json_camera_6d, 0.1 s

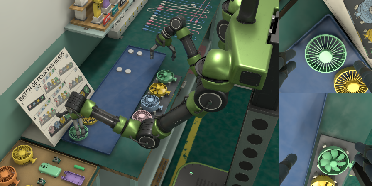R 131 -204 2024, 0 74 67, 100 1 0, 102, tips 0 -60 145, 12 59 146, -12 59 146. L -301 160 1719, 0 73 68, -40 -62 67, 103, tips 0 60 146, 12 -60 146, -12 -60 146. Base. Camera 1348, 0 -73 -68
{"right": {"position": [0.131, -0.204, 2.024], "rotation": [0.007, -0.672, 0.741, 1.000, 0.008, -0.002], "gripper": 0.102, "thumb": [0.000, -0.060, 0.145], "index": [0.012, 0.059, 0.146], "middle": [-0.012, 0.059, 0.146]}, "left": {"position": [-0.301, 0.160, 1.719], "rotation": [-0.915, 0.273, -0.296, -0.403, -0.623, 0.670], "gripper": 0.103, "thumb": [0.000, 0.060, 0.146], "index": [0.012, -0.060, 0.146], "middle": [-0.012, -0.060, 0.146]}, "base": [0.000, 0.000, 0.000]}

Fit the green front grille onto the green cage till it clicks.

{"right": {"position": [0.152, -0.254, 2.083], "rotation": [0.164, -0.668, 0.726, 0.987, 0.114, -0.117], "gripper": 0.103, "thumb": [0.000, -0.060, 0.145], "index": [0.012, 0.060, 0.147], "middle": [-0.012, 0.059, 0.146]}, "left": {"position": [-0.301, 0.160, 1.719], "rotation": [-0.915, 0.274, -0.296, -0.403, -0.623, 0.670], "gripper": 0.103, "thumb": [0.000, 0.061, 0.145], "index": [0.012, -0.060, 0.146], "middle": [-0.012, -0.060, 0.146]}, "base": [0.000, 0.000, 0.000]}
